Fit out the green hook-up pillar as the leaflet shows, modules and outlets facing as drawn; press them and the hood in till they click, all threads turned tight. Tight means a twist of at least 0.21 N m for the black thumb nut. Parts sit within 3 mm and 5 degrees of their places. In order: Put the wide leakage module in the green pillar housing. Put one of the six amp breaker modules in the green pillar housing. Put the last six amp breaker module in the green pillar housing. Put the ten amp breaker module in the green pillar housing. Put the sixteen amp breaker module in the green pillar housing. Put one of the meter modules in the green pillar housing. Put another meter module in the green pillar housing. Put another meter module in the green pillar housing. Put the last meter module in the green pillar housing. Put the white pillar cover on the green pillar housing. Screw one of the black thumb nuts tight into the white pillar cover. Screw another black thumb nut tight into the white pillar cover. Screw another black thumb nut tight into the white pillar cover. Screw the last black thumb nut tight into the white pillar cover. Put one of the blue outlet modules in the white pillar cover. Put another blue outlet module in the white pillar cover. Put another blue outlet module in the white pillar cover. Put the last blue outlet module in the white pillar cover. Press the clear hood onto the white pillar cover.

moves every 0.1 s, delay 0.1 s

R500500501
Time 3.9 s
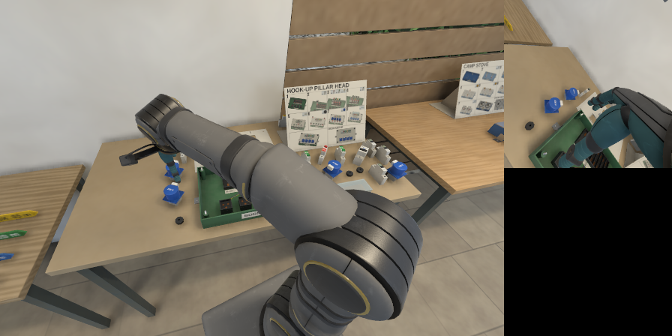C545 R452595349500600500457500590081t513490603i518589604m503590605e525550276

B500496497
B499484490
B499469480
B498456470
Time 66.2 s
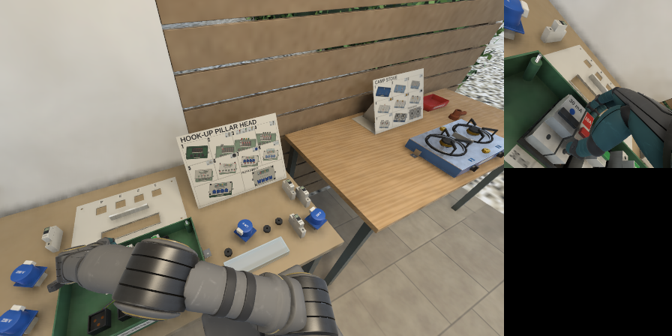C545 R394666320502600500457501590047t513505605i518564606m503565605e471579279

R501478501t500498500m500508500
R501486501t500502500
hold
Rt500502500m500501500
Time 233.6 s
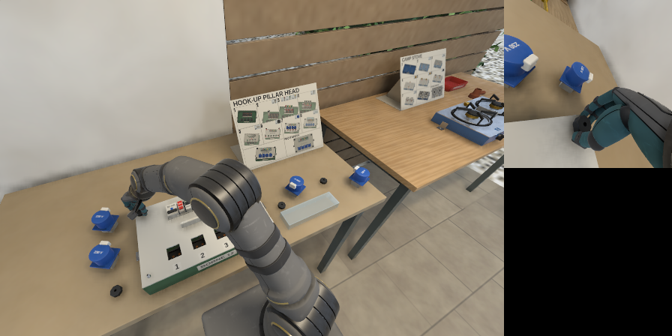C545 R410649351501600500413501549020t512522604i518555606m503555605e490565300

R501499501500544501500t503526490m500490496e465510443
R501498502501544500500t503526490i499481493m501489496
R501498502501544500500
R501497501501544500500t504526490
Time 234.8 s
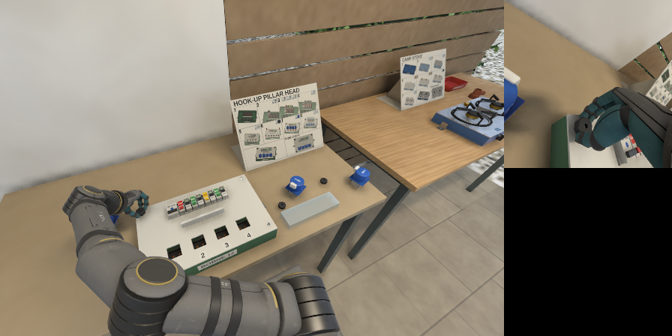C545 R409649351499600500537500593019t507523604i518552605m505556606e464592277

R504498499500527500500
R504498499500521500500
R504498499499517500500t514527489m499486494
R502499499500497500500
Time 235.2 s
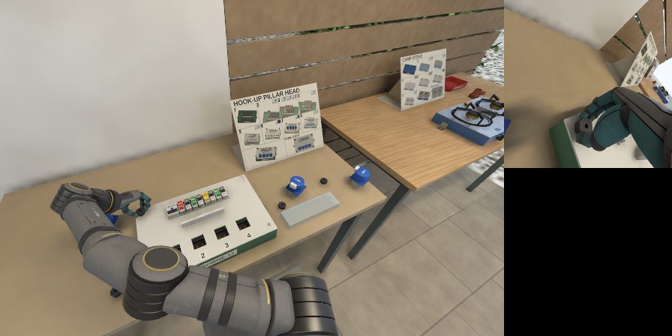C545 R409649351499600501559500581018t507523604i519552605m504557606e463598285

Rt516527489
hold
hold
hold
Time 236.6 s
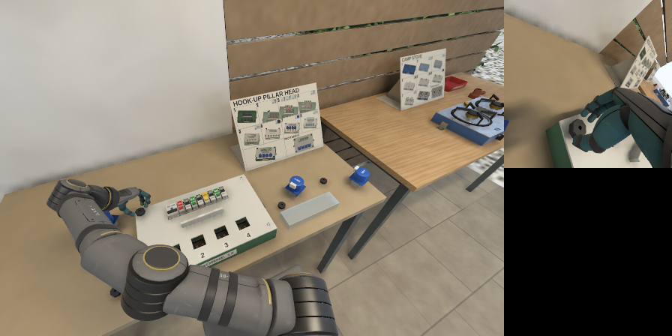C545 R409644351499600501554500584033t510516604i518561606m502563606e463595283

Rt501499500
Rt501500500i500499500
hold
hold
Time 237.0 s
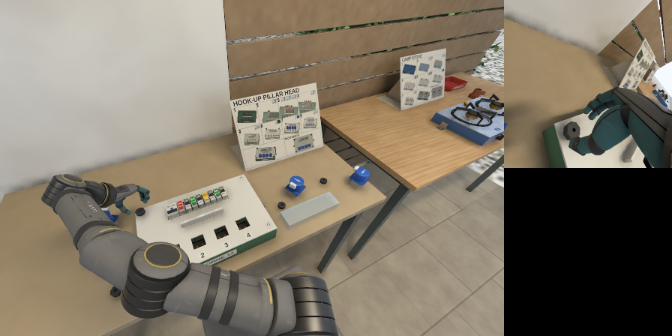C545 R409641351499600501554500584041t512513604i518566605m503566605e463594283

R509494503500498500500t501497500i500503500m500503500
R520490507500496500500
R538490512500493500500
R555493517500491500500t500499500
R568497519500489500500
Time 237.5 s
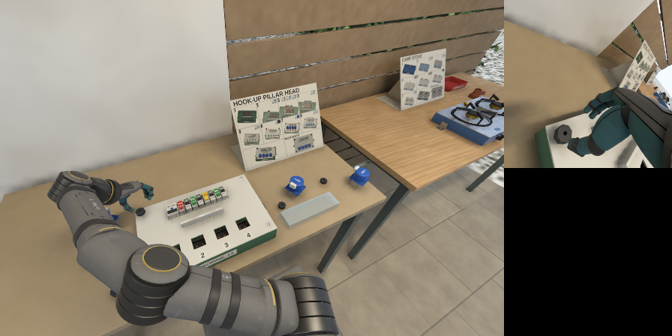C545 R414639353499600501550500586046t513510604i518569605m503569605e465589279

R574499520500488500500e529458477
R576501521500487499500e530461485
R576501521500487499500e532464493
R576501521500487499500e534465500
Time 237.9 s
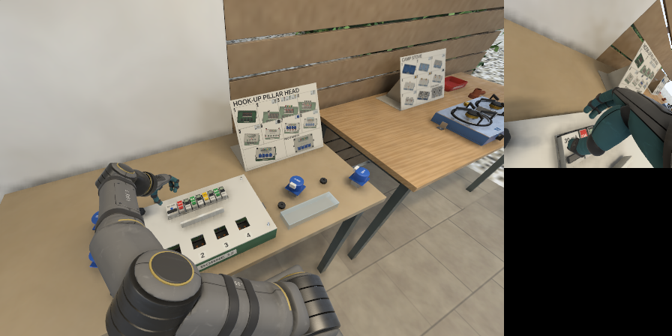C545 R435638360498600501539500592046t513510604i518569605m503569605e474575272

R575501521499488499500
R575501521499488499500
R575501521500488499500
R575501521500488499500
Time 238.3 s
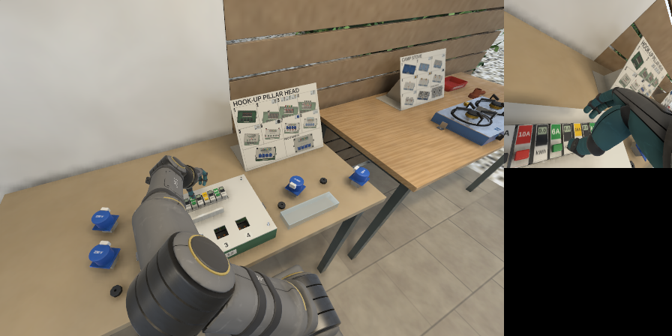C545 R459638366499600500526500597046t513510604i518569605m503569605e485564273

R575501521500487500500
R574501521500487500500
R574501521500487500500
R574501522500488500500
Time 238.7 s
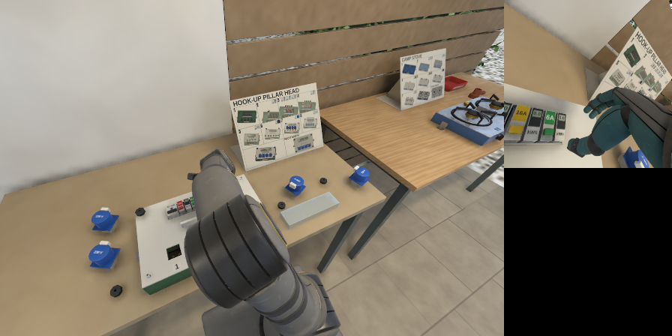C545 R482638373499600500512500599046t513510604i518569605m503569605e500555280

R574500522500488499500
R572499521500488499500
R569497520501488499500
R569498521501488500500
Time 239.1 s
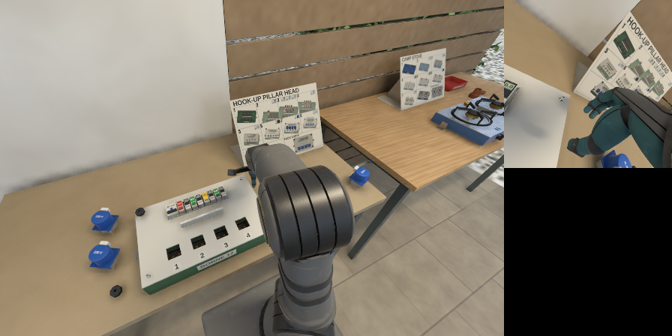C545 R505639380499600499498501600046t513510604i518569605m503569605e516552287

R571499522501488500500
R574500522501488500500
R575499523501487500500e504513541
R575501522501487500500e507517546
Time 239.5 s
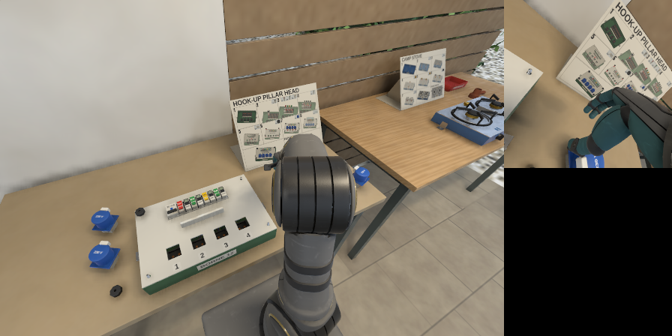C545 R530638387499600499484501599046t513510604i518569605m503569605e520554298

R575502522501487499500e513522550
R574507522501487499500e521528552
R573512521501487499500e529534551
R568523520501487500500e536539549
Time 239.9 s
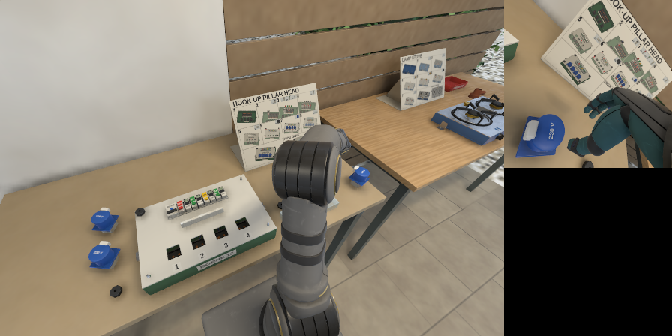C545 R553639395500600499469501595046t513510604i518569605m503569605e525562315

R562534517501487500500e540544545
R547541513501489500500
R529542507501492500500
R513532503
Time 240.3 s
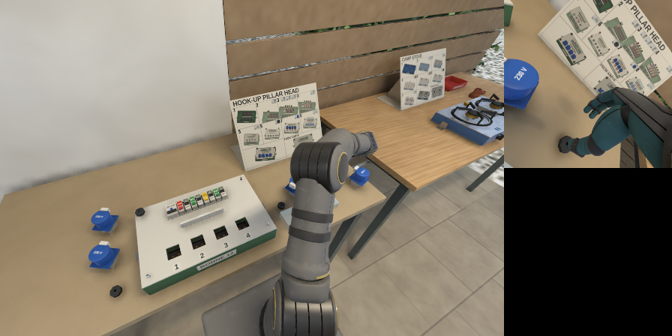C545 R570648400500600499458501591046t513510604i518569605m503569605e533572325

hold
hold
R500502501
hold
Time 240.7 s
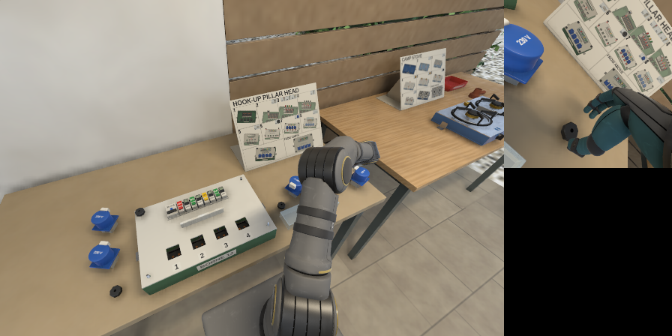C545 R574656400500600500455500589046t513510604i518569605m503569605e537577328

hold
R500511500t500502500i500499500m500499500
R499521499t500506500i500495500m500495500
R500526499
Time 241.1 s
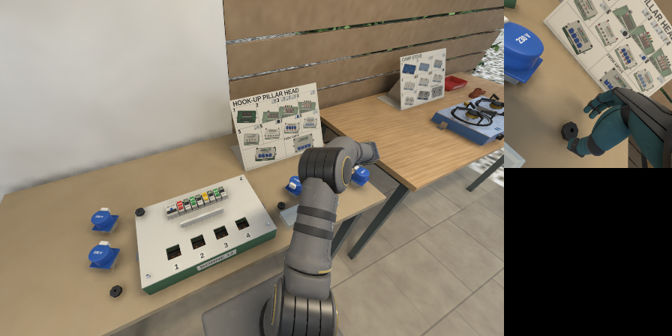C545 R574657401500600500455500589046t513510604i518569605m503569605e538578329

R500523500i500495500m500495500
R500516500t500504500i500495500m500495500
Rm500495500
Rt500503500i500496500m500495500
